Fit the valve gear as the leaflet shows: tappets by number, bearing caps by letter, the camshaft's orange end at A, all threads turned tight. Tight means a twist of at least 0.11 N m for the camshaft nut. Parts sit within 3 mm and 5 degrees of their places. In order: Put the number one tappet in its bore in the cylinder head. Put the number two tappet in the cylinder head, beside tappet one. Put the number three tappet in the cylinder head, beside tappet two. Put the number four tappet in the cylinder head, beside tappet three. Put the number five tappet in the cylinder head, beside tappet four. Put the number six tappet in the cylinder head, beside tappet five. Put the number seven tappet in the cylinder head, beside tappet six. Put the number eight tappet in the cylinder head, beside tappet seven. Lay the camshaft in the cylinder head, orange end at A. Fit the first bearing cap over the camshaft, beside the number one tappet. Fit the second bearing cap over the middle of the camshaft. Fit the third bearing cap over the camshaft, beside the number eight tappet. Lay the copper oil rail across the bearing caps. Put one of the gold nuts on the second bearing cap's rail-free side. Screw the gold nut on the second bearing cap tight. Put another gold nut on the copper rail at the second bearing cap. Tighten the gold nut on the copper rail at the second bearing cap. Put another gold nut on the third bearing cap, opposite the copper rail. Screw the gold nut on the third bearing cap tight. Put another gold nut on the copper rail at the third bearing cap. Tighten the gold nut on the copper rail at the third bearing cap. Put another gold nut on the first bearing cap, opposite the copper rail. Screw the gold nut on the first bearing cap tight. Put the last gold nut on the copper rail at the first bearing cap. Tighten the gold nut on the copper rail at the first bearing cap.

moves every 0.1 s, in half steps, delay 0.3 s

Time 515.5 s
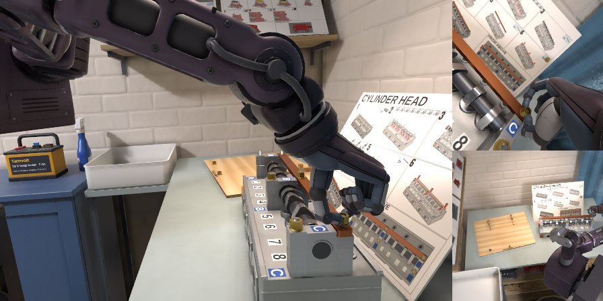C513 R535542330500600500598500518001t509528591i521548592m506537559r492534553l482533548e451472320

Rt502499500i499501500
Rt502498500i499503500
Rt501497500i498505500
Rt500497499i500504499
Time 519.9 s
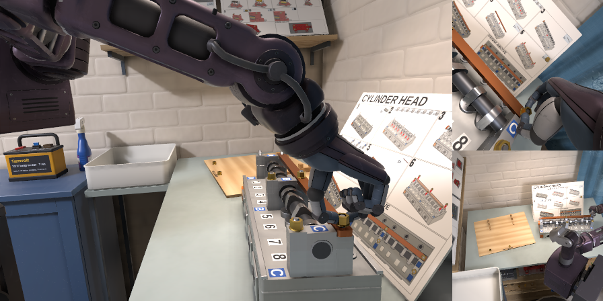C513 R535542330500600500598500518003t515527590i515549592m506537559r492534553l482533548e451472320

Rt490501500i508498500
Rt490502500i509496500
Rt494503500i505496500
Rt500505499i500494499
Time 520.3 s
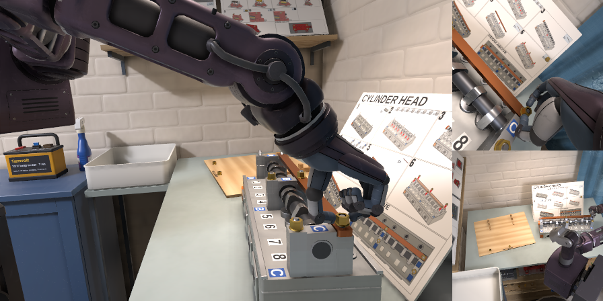C513 R534542330500600500598500518009t514524590i517554592m506537559r492534553l482533548e451472320

Rt504508499i496492498
Rt505508498i495492497
Rt505505499
Ri496496497
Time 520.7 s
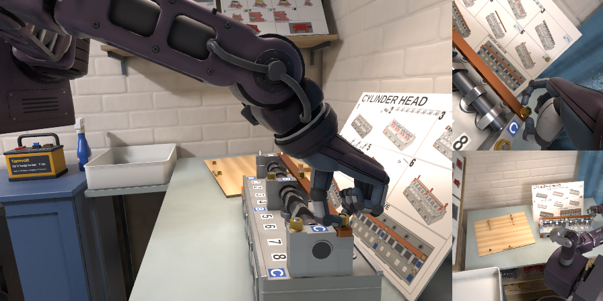C513 R534542330500600500598500518003t505527590i524549592m506537559r492534553l482533548e451472320

Rt506504498
Rt506505497
Rt506505497i497495497
Rt506505497i497495497
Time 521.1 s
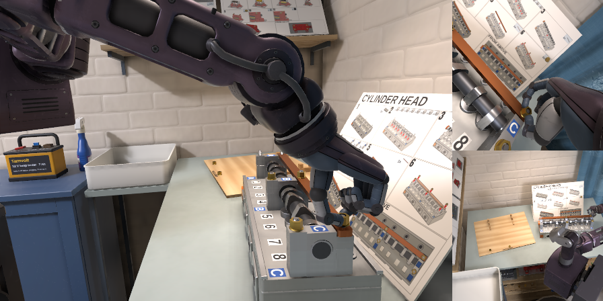C513 R534542330500600500598500518000t507529591i522547592m506537559r492534553l482533548e451472320

Rt506506497i497495497
hold
Ri499494497
Rt501498500i498502500
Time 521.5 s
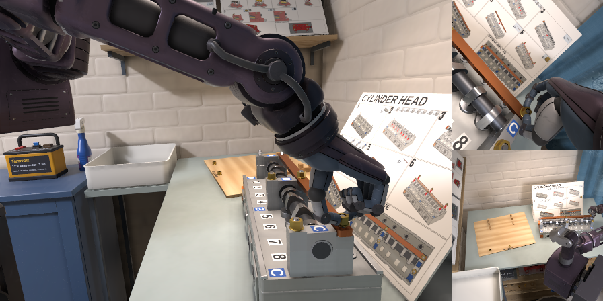C513 R535542330500600500598500518003t512528591i518549592m506537559r492534553l482533548e451472320

Rt501496500i499505500
Rt500496500
Rt496498500i503503500
Rt492500500i507500500
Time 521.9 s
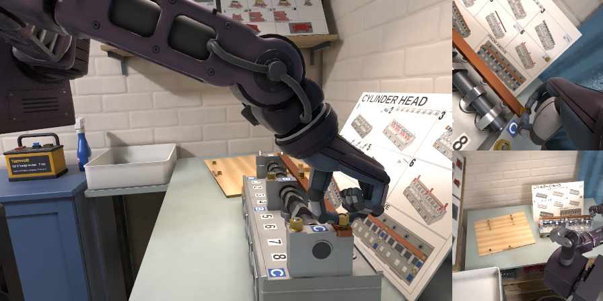C513 R535542330500600500598500518003t515527590i515549592m506537559r492534553l482533548e451472320

Rt489502500i509497500
Rt492503500i507496500
Rt497504499i502494499
Rt503507499i497493498
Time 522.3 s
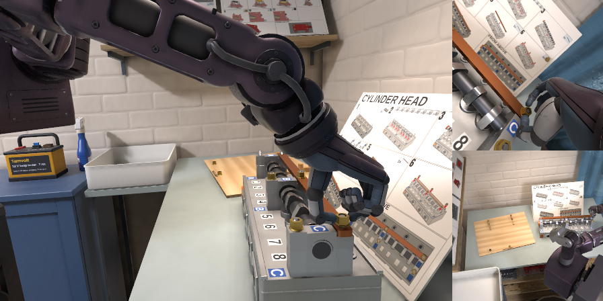C513 R534542330500600500598500518009t512524590i518554592m506537559r492534553l482533548e451472320

Rt506508498i495492497
Rt506506499
hold
Rt506504498i497495497
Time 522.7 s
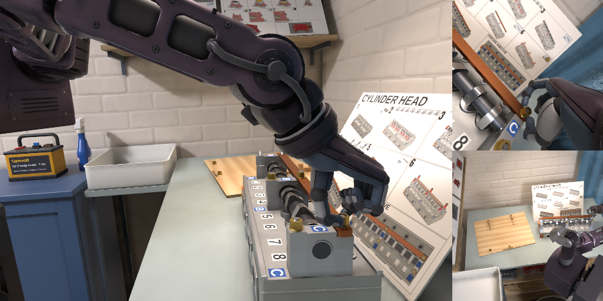C513 R535542330500600500598500518001t505529590i523548592m506537559r492534553l482533548e451472320

Rt506504497i496495497
Rt507504497
Ri496495497
Rt506506497
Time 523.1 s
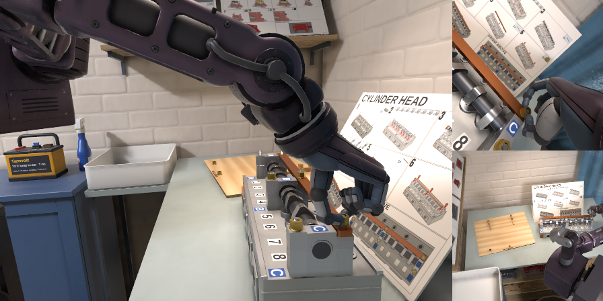C513 R535542330500600500598500518000t508529591i522548592m506537559r492534553l482533548e451472320

R498500504t505506497
Rt504506497i499494497
Rt502499500i499501500
Rt502497500i499504500
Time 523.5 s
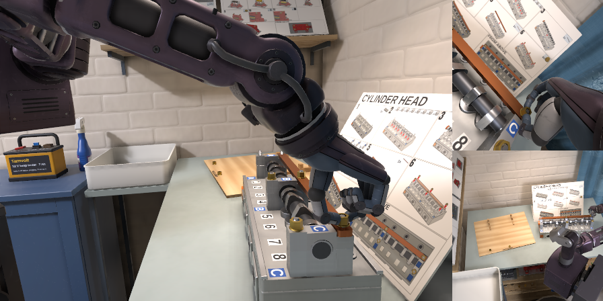C513 R535542330500600500598500518003t513528590i517549592m506537559r492534553l482533548e451472320

Rt501496500i499505500
Rt498497500i501504500
Rt493499500i505501500
Rt490501500i509498500
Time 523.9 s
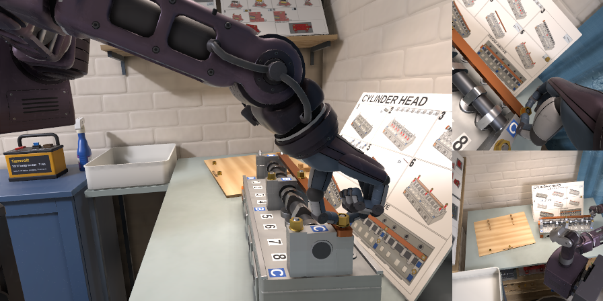C513 R535542330500600500598500518005t515526590i515551592m506537559r492534553l482533548e451472320

Rt490502500i509496500
Rt495504500i504495499
Rt501506499i499493498
Rt505508498i495492497
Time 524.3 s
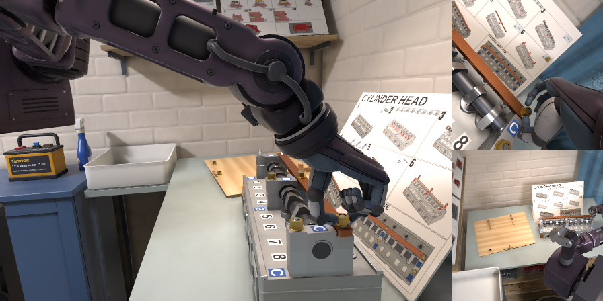C513 R535542330500600500598500518008t510524590i520554592m506537559r492534553l482533548e451472320

Rt507507499i496493498
hold
Rt506505498
Ri496496497
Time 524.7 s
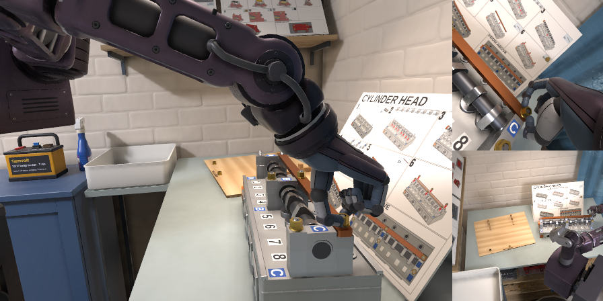C513 R534542330500600500598500518000t506529590i523547591m506537559r492534553l482533548e451472320

Rt506504497
Rt506505497i495496497
Rt506505497
Rt506506497i497495497
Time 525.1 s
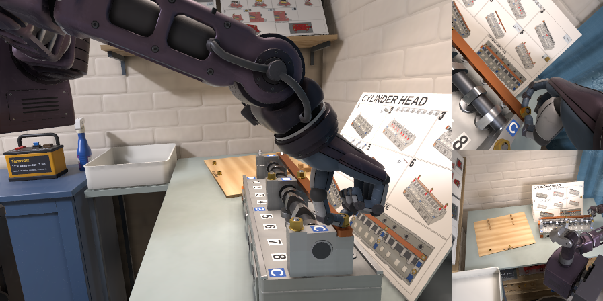C513 R535542330500600500598500518000t508529591i522547592m506537559r492534553l482533548e451472320

Rt505506497
Rt502499500i498500500
Rt501498500i499503500
Rt501496500i499505500
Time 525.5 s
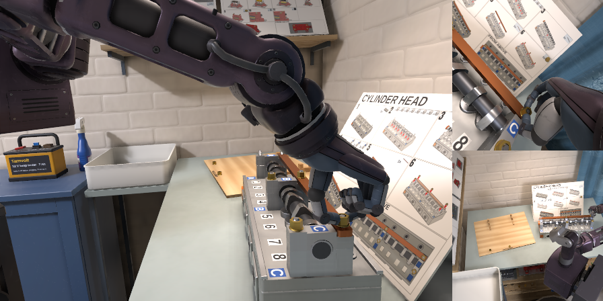C513 R535542330500600500598500518003t513528590i517549592m506537559r492534553l482533548e451472320

Rt500497499i501504499
Rt496498500i504502500
Rt491501500i508499500
Rt489502500i509497500
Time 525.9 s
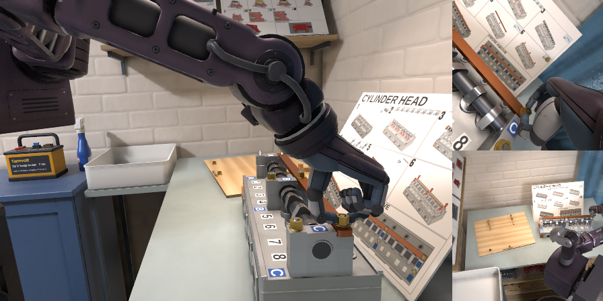C513 R534542330500600500598500518006t515526590i515552592m506537559r492534553l482533548e451472320

Rt493503500i506496500
Rt499505499i501494499
Rt504507499i497492498
Rt506508498i495492497
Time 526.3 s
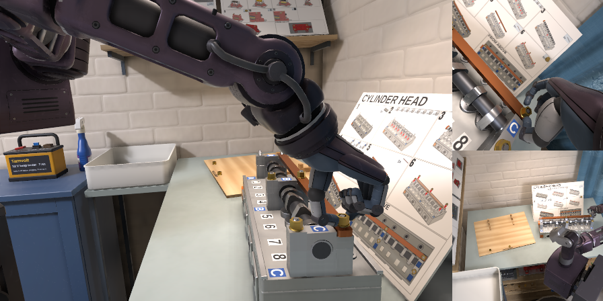C513 R535542330500600500598500518007t507525590i522553592m506537559r492534553l482533548e451472320

Rt505505499
Rt505505499
Rt506504498i497495497
Rt506504497i496496497
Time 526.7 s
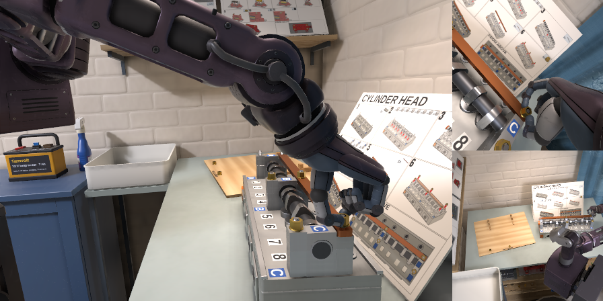C513 R534542330500600500598500518000t506530590i523546591m506537559r492534553l482533548e451472320

Rt507504497
Rt507505497i496495497
Ri497495497
Rt505506497
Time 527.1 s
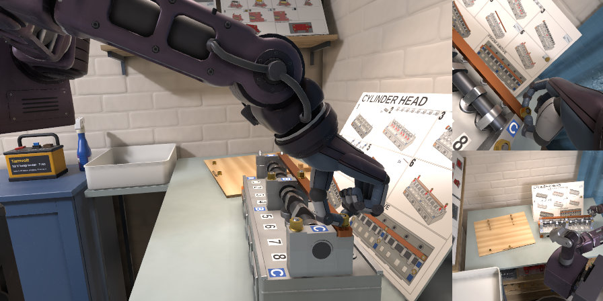C513 R535542330500600500598500518001t509529591i521548592m506537559r492534553l482533548e451472320

hold
Rt502498500i499502500
Rt501497500i499505500
Rt500496500i499505500
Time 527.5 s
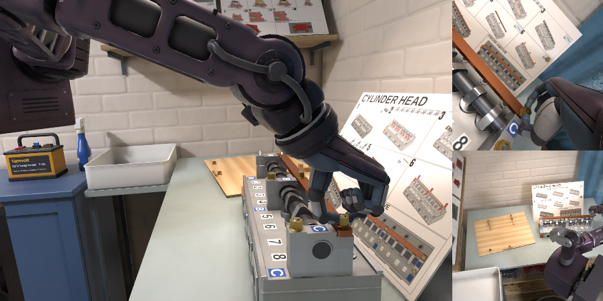C513 R535542330500600500598500518003t514528590i516549592m506537559r492534553l482533548e451472320

Rt497498500i502503500
Rt493500500i507500500
Rt490501500i509497500
Rt491502500i508497500
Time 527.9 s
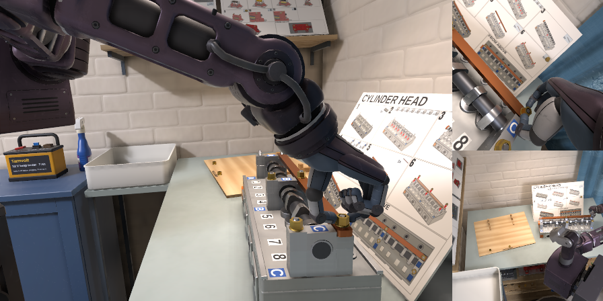C513 R534542330500600500598500518007t516525590i515553592m506537559r492534553l482533548e451472320

Rt496504499i503495499
Rt502507499i498493498
Rt505509498i495491497
Rt506506499
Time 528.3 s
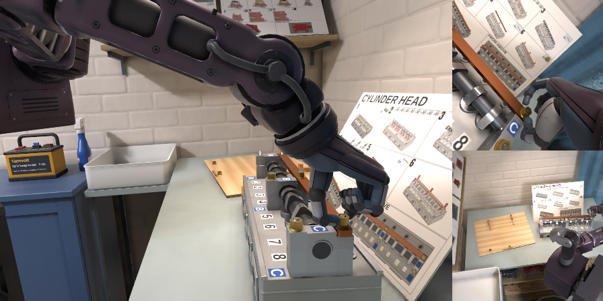C513 R535542330500600500598500518007t506525590i524552592m506537559r492534553l482533548e451472320

hold
Rt506504498i496496497
Rt506504498
Rt507504497i496496497
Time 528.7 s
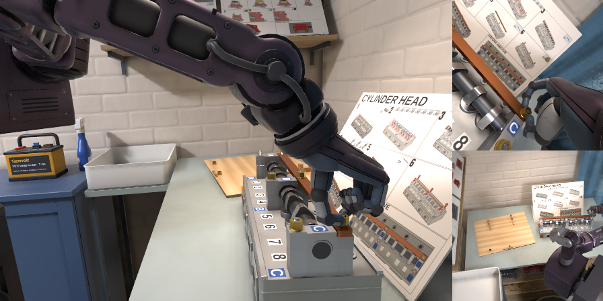C513 R534542330500600500598500518000t506530590i523546592m506537559r492534553l482533548e451472320

Rt507505497i497495497
Ri497495497
Rt505506497i497495497
Rt504506497
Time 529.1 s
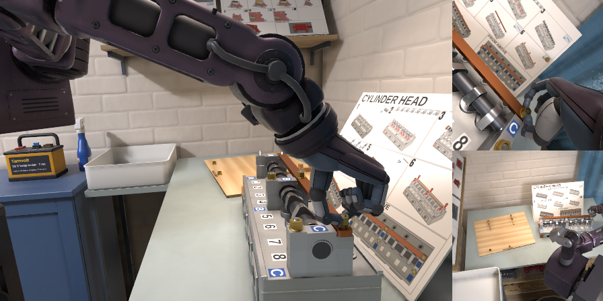C513 R535542330500600500598500518002t509528590i520548592m506537559r492534553l482533548e451472320

Rt502499500i498501500
Rt501498500i499503500
Rt501496500i499505500
Rt499497500i501504500
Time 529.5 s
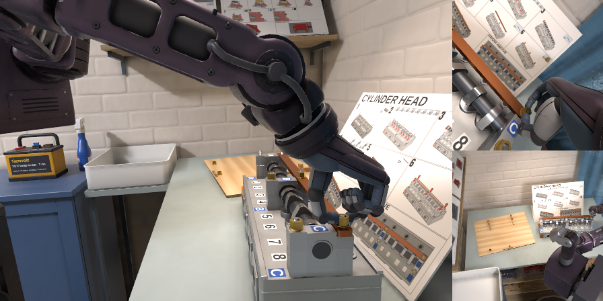C513 R535542330500600500598500518003t514528590i515549592m506537559r492534553l482533548e451472320

Rt495499500i505502500
R500500503t491501500i509498500
Rt490502500i509496500
Rt494503500i505495500
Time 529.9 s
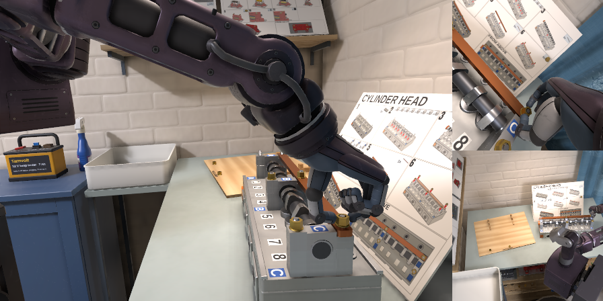C513 R534542330500600500598500518008t515524590i515554592m506537559r492534553l482533548e451472320

Rt500505500i500494499
Rt504508499i496492498
Rt505508498i495492497
Rt505505499i496495498
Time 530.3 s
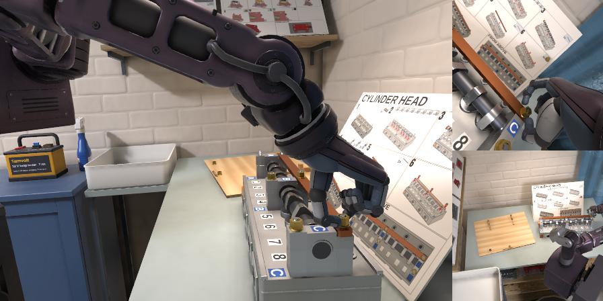C513 R535542330500600500598500518005t505526590i525551592m506537559r492534553l482533548e451472320

hold
Rt506504498i496496497
Rt506504497
Rt507505497i497495497
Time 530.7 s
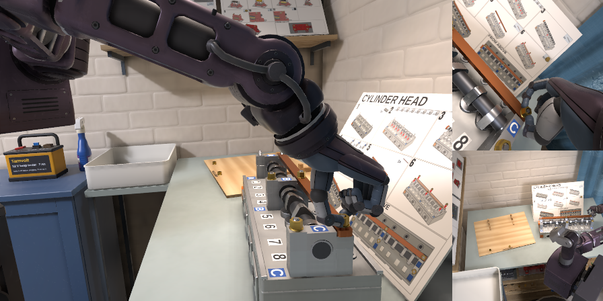C513 R534542330500600500598500518000t507530591i522547592m506537559r492534553l482533548e451472320

Rt506505497i497495497
Rt506506497i497495497
hold
Rt504506497
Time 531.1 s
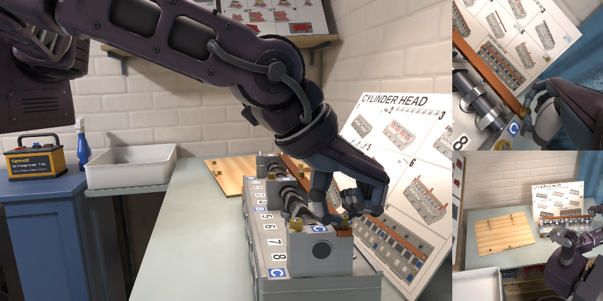C513 R535542330500600500598500518002t510528591i519548592m506537559r492534553l482533548e451472320

Rt501498500i499502500
Rt501497499i499505499
Rt500496500
Rt496498500i503503500
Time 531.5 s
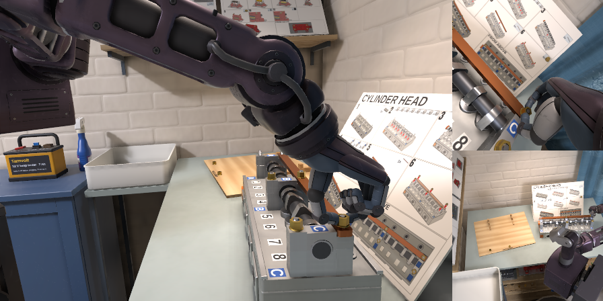C513 R535542330500600500598500518003t515528591i516549592m506537559r492534553l482533548e451472320

Rt492500500i507500500
Rt490502500i510497500
Rt492503500i507496500
Rt497504500i502495500
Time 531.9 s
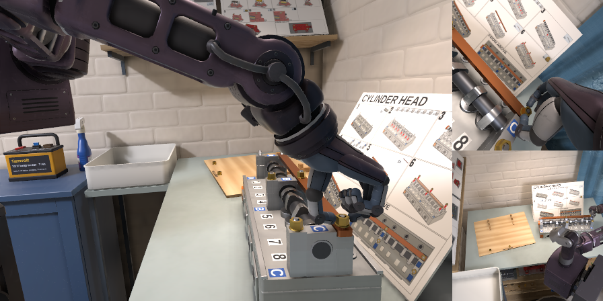C513 R534542330500600500598500518009t515524590i515554592m506537559r492534553l482533548e451472320

Rt503507499i497493499
Rt506508498i495492497
Rt506506499
hold
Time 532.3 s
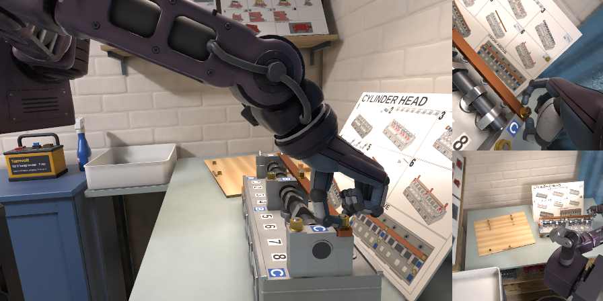C513 R535542330500600500598500518004t505527590i525550592m506537559r492534553l482533548e451472320

Rt506504498i497495497
Rt506504497i496495497
Rt507504497
Rt507505497i496495497
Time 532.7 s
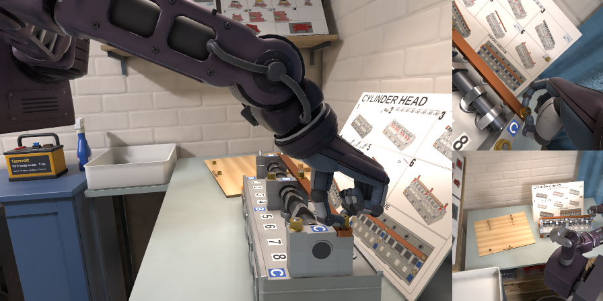C513 R534542330500600500598500518000t507530591i522547592m506537559r492534553l482533548e451472320

Ri497495497
Rt505506497
Rt504506497
Rt502499500i499501500
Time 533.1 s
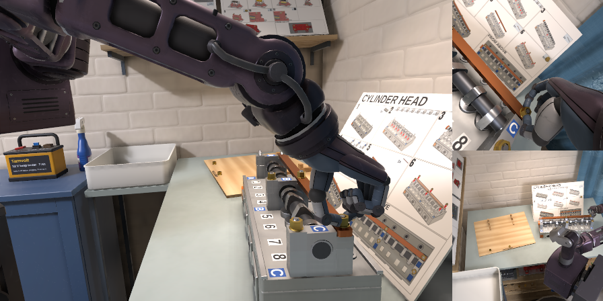C513 R535542330500600500598500518002t511528591i519548592m506537559r492534553l482533548e451472320

Rt502497500i499504500
Rt501496500i498505500
Rt498497499i501504499
Rt493499500i505501500
